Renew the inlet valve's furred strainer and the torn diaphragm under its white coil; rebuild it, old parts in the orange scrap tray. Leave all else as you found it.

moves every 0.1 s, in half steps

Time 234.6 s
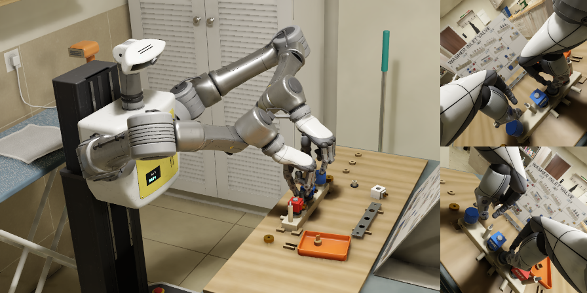C525 R542719640505600499598495481002t516537634i518562635m507549568r489547560e452647584 L555713661503600498426504567002t516464634i517438635m507453580r489457571e547654769

Rt500512496 Lt500498500i500501500r500500501
Rt500512496 Lt500497499i500502499r500499500
Rt500512497 Lt500500501i500499500r501500500
Rt500512497 Lt500501500i500500501
Rt500512496 Lt500496499i501504499m500500499r500500499
Rt500512496 Lt500498500i500499500m500500501r499500500
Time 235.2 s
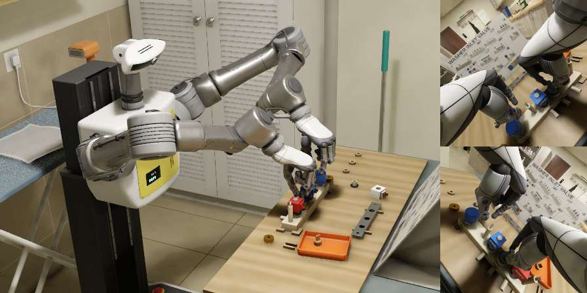C525 R542719640505600499598495481002t516537634i518562635m507549568r489547560e452647584 L555713661503600498426504567000t516462634i518439636m507453580r490456571e547654769

Rt500512496 Lm500500501
Rt500512496 Lr500500501
Rt500512496
Rt500512496
Rt500512496
Rt500512496
Rt500512496
Rt500512496
Rt500512496
Rt500512497
Rt500512497
Rt500512496 L498500501
Rt500512496 L498512501
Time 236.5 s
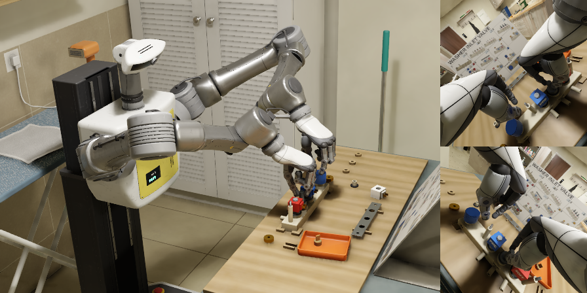C525 R542719640505600499598495481002t516537634i518562635m507549568r489547560e452647584 L555713661503600498426504567000t517461634i517437636m507453581r489456572e547654769

Rt500512496 L496528502
Rt500511496 L498546501e512524493
Rt500511496 L498558501e514530492
Rt500512496 L498552501e514530492
Rt500512497 L496538502e511526495
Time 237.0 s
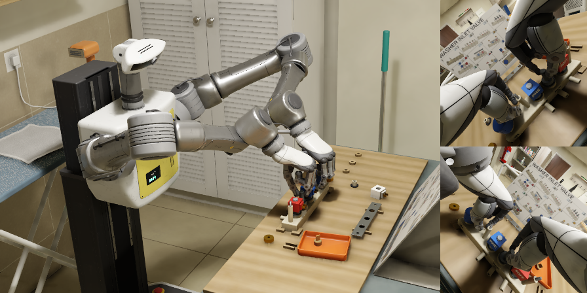C525 R542719640505600499598495481002t516537634i518562635m507549568r489547560e452647584 L555725661503600498426504568000t517461634i517437636m507453581r489456572e549660767

Rt500512497 L498522501e507518497
Rt500512496 L498516501e505514496
Rt500512496 L498508501
Rt500511496
Rt500511497i502488496 Lt500501500
Rt500511497
Rt500511497
R498494501t500512496
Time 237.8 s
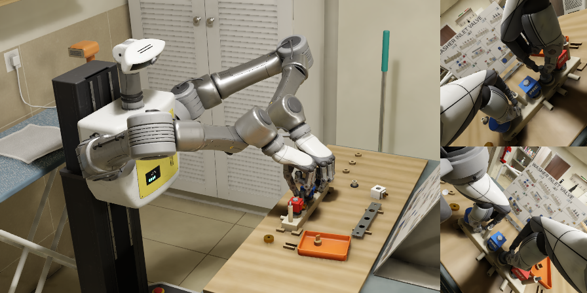C525 R542719640505600499598495481002t516537634i518562635m507549568r489547560e452647584 L555727661503600498426504568000t517461634i517437636m507453581r489456572e550662767

R498490501t500512496 Lt500501501
R498486501t500512496
R498484501t500511496 Lt500501501
Rt500511497
Rt500511497 Lt500502501
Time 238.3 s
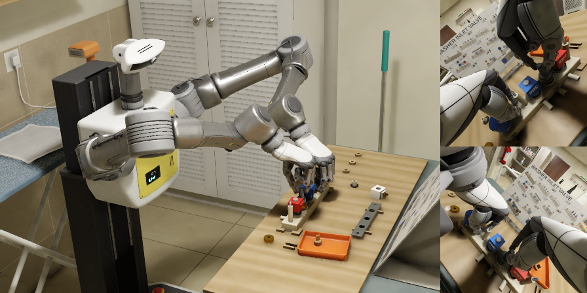C525 R542717640505600499598495481002t516537634i518562635m507549568r489547560e451646584 L555727661503600498426504568000t517461634i517437636m507453581r489456572e550662767

Rt500511497
Rt500512496
R500496500t500512496 Lt499504500
R500486500t500512496 L498496501t499508500i499495500
R498474501t500511497 L498482501t498513500i499492500
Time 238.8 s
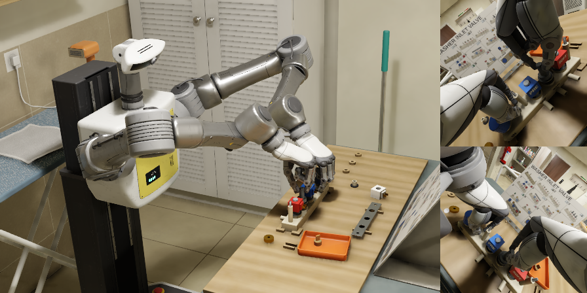C525 R542716640505600499598495481002t516537634i518562635m507549568r489547560e451646584 L555727661503600498426504568000t517461634i517437636m507453581r489456572e550662767

R497460499t500511497 L498458501500502500500t498512500
R496450500t500511497 L496438502500504500500t500503500
R499448498t500512496 L497424503499510498500t501498500
R508458492t500512496 L498418505499516498500e480460520
R524476474t500512496 L497424508500516500500e479462522
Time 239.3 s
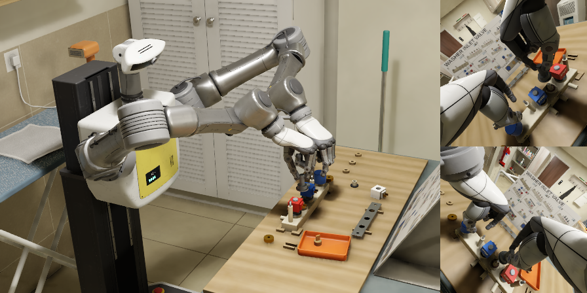C525 R543705639505600499598495481002t516537634i518562635m507549568r489547560e448641585 L555712662503600497431504572013t515471634i516430636m507453581r489456572e546654771

R540498456t500511497e511508500 L495438513500514500500t500499500e482472523
R553528442t500511497 L495464519500510500500
R559550439500500500500t500511497 L493488525500508500500
R549570448t500512496 L494516531501508502500
R537578460t500512496 L491528534501510502500
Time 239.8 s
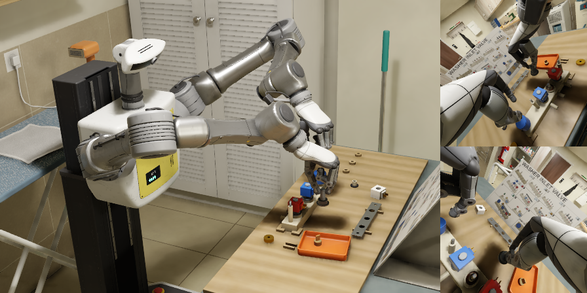C525 R555713626504600499598496481002t516537634i518561635m507549568r489547560e453648584 L554705667503600497438504579012t515470634i516430636m507453581r489456572e543651778

R518572477t500512496e525544491 L490520533
R507556490499502498500t500511496 L492506526500504500500
R499536498t500511497 L496498515
R498522501500500500500t500511497
R498510501t500512497
